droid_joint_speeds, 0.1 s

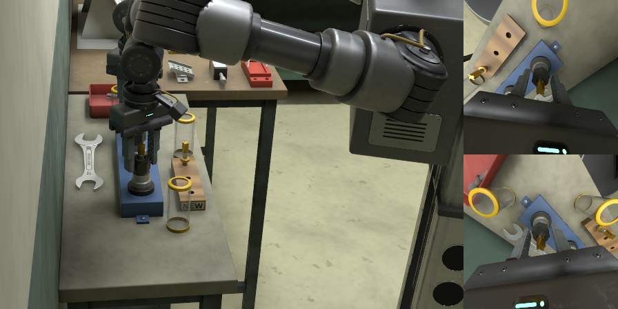R joints 111 -2 -129 77 -55 29 -86, 589 -56 98, 0 0 -100, -97 22 0, 42. L joints 109 22 -115 105 -69 12 131, 514 172 99, 0 0 -100, 64 77 0, 42. Torso joints 730. Base. Camera 210 1352 786, 10 -87 -48, -99 -15 7

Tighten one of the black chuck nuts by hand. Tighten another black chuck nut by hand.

[0.00, 0.01, 0.00, 0.01, 0.00, 0.00, 0.01, 0.95, 0.00, 0.01, 0.00, 0.01, 0.00, -0.01, 0.00, 0.95, 0.000, 0.000, 0.000, 0.00]
